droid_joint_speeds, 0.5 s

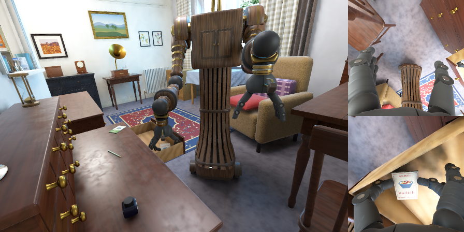R joints 28 2 60 2 -88 70, 601 -258 655, -1 0 -100, 33 -94 0, 47, tips 0 -34 131, 23 87 141, 0 30 131, -23 87 141. L joints 49 -11 60 -8 -109 96, 687 131 880, 0 0 -100, 0 -100 0, 126, tips 0 76 145, 23 -74 147, 0 -74 147, -23 -74 147. Torso joints 726. Camera 1273 -32 1106, -91 -22 -36, -21 97 -8

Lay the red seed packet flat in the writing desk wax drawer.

[0.05, 0.00, -0.20, 0.00, 0.16, -0.01, 0.75, 0.000, 0.000, 0.000, 0.000, 0.000, 0.000, 0.000, 0.000, 0.000, 0.000, 0.000, 0.000, 0.01, 0.00, -0.02, 0.00, 0.01, 0.01, 0.00, 0.000, 0.000, 0.000, 0.000, 0.000, 0.000, 0.000, 0.000, 0.000, 0.000, 0.000, 0.000, 0.000]
